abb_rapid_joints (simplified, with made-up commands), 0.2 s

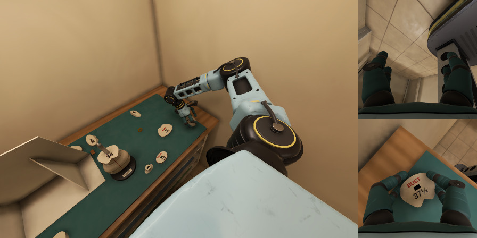R joints 90 61 -123 88 84 -90 -101, 371 -451 906, -43 -36 -83, -64 77 0, 35, tips 19 -26 130, 19 25 130, -19 44 131, -19 -44 131. L joints -7 20 -83 24 -85 21 -60, -79 289 505, -42 -12 -90, 62 -76 -19, 112, tips 19 66 131, 19 -66 131, -19 -66 131, -19 66 131. Torso joints 783. Base. Head -46 50. Camera 105 -56 1478, 44 -46 -77, -72 -70 0
T_ROB_R: MoveAbsJ [90.0,60.7,-123.2,88.3,84.2,-89.9,-100.5], v10, fine, tool0;
T_ROB_R: g_MoveTo 35.4;
T_ROB_R: Set_thumb [18.5,-26.4,130.3];
T_ROB_R: Set_index [18.6,25.2,130.2];
T_ROB_R: Set_middle [-18.6,43.9,131.0];
T_ROB_R: Set_ring [-18.6,-43.7,130.9];
T_ROB_L: MoveAbsJ [-7.3,20.3,-82.7,23.5,-85.0,20.9,-59.8], v10, fine, tool0;
T_ROB_L: g_MoveTo 111.7;
T_ROB_L: Set_thumb [18.6,66.1,131.1];
T_ROB_L: Set_index [18.6,-66.1,131.0];
T_ROB_L: Set_middle [-18.6,-66.1,131.0];
T_ROB_L: Set_ring [-18.6,66.1,131.0];
Set_torso [783.1];
Set_base [0.0,0.0,0.0];
Set_head [-45.7,50.4];

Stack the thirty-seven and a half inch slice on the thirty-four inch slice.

T_ROB_R: MoveAbsJ [90.2,60.7,-123.2,88.5,84.2,-90.3,-100.5], v20, fine, tool0;
T_ROB_R: g_MoveTo 34.7;
T_ROB_R: Set_thumb [18.5,-26.0,130.5];
T_ROB_R: Set_index [18.6,24.7,130.1];
T_ROB_R: Set_middle [-18.6,31.2,130.3];
T_ROB_R: Set_ring [-18.6,-31.3,130.2];
Set_base [0.0,-0.1,0.0];
